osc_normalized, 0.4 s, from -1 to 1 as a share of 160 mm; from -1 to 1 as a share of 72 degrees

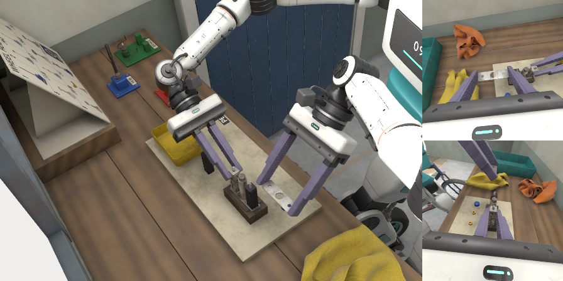R 527 -41 98, -27 81 -53, 95 32 0, 18. L 468 90 153, 66 22 -72, 32 -95 0, 82. Camera 635 570 876, -8 -67 -73, -95 27 -14

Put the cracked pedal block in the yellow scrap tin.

[0.000, -0.001, 0.153, 0.000, 0.000, 0.000, 1.00, 0.000, 0.000, 0.000, 0.000, 0.000, 0.000, -0.13]
